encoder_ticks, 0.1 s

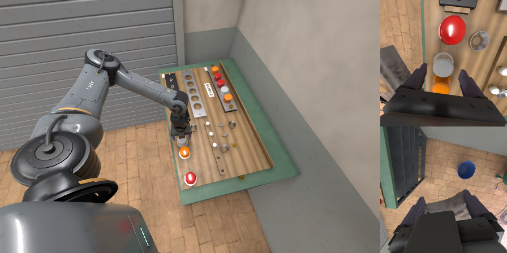R joints -36 132 16 130 -49 9 153, 363 -337 267, 0 0 -100, 0 -100 0, 94. L joints 73 68 -106 112 -62 -17 13, 352 364 86, 0 0 -100, 89 -45 0, 78. Torso joints 596. Base. Head 55 61. Camera 197 54 832, 27 40 -87, 82 -57 0
1642,3545,2235,3529,1487,2154,3787,94,2879,2826,837,3322,1345,1850,2199,78,596,0,0,2048,2679,2742

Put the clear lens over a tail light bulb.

1643,3545,2234,3529,1487,2154,3787,94,2868,2820,835,3311,1358,1846,2192,78,596,0,0,2048,2679,2742
